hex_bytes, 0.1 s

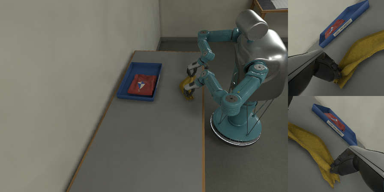R 289 938 1095, 0 100 0, -95 0 31, 0, tips 16 39 126, 22 51 126, 7 51 125. L 227 938 877, 0 100 0, 99 0 -11, 0, tips 14 -37 125, 22 -49 125, 4 -48 125. Base. Camera 962, -9 72 69, 99 12 0

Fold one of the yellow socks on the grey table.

80681A7F77FF801830FF78008008008008008008008008008097E87FE8008017C8FFF800800800800800800800800800800800800
